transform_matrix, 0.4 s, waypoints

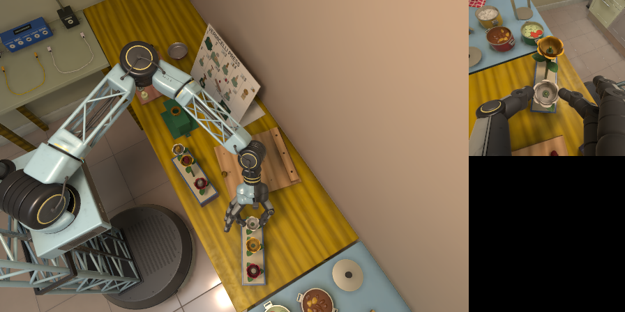R 598 -298 211, -32 -56 -77, -89 46 4, 45, tips 0 -36 175, 30 95 177, 0 32 178, -30 95 177. Base. Camera 468 -498 1401, 16 36 -92, 87 -49 -4
matrix: -0.332 -0.888 -0.317 0.598 -0.693 0.458 -0.557 -0.298 0.640 0.035 -0.768 0.211; gripper: 0.045; thumb: 0.000 -0.036 0.175; index: 0.030 0.095 0.177; middle: 0.000 0.032 0.178; ring: -0.030 0.095 0.177
base: 0.000 0.000 0.000

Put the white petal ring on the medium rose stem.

matrix: -0.332 -0.888 -0.317 0.598 -0.693 0.458 -0.557 -0.299 0.640 0.035 -0.768 0.201; gripper: 0.030; thumb: 0.000 -0.028 0.174; middle: 0.000 0.019 0.174
